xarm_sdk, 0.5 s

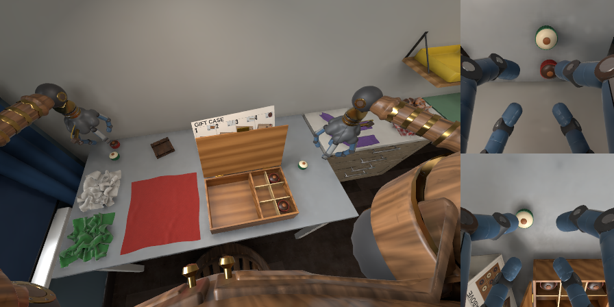R 494 -549 207, 0 0 -100, -70 72 0, 70, tips 0 -45 179, 45 0 179, 0 45 179, -45 0 179. L 797 506 187, 17 0 -99, -68 72 -11, 66, tips 0 43 179, 42 0 179, 0 -43 179, -43 0 179. Base. Camera 106 -14 884, 55 -11 -83, -19 -98 0
right.set_servo_cartesian([493.7, -549.0, 207.3, -179.9, -0.1, -135.9])
right.set_gripper_position(304)
right.move_thumb(0.0, -44.6, 179.1)
right.move_index(44.9, 0.0, 179.0)
right.move_middle(-0.1, 44.9, 179.0)
right.move_ring(-44.6, 0.0, 179.0)
left.set_servo_cartesian([796.8, 506.1, 186.7, -173.4, 6.9, -135.9])
left.set_gripper_position(287)
left.move_thumb(0.0, 42.9, 179.4)
left.move_index(42.2, -0.2, 178.9)
left.move_middle(0.4, -42.8, 179.0)
left.move_ring(-43.1, 0.4, 179.2)
base.move(0.0, 0.0, 0.0)

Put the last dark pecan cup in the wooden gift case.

right.set_servo_cartesian([494.1, -548.3, 157.1, -179.9, -0.1, -135.8])
right.set_gripper_position(302)
right.move_thumb(0.0, -43.8, 179.0)
right.move_index(44.5, 0.0, 179.0)
right.move_middle(-0.1, 44.5, 178.9)
right.move_ring(-44.2, 0.0, 178.9)
left.set_servo_cartesian([797.1, 505.9, 136.0, -173.6, 6.9, -135.9])
left.set_gripper_position(285)
left.move_index(42.5, -0.2, 179.0)
left.move_middle(0.4, -42.7, 179.0)
left.move_ring(-43.1, 0.4, 179.3)
base.move(0.0, -0.1, 0.0)
